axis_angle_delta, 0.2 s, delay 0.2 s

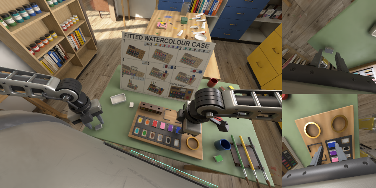R 295 -94 61, 0 1 -100, -100 -7 0, 39. L 181 271 40, -15 -15 -98, 72 -69 0, 42. Base. Head 20 56. Camera 107 25 509, 53 19 -83, 34 -94 0

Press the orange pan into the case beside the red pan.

right position: 9.7 -4.3 0.8; rotation: 1.00 0.08 -0.02 8.1; gripper: 3.1
left position: 0.0 0.0 0.0
base: 0.0 0.0 0.0
head: -0.1 0.0
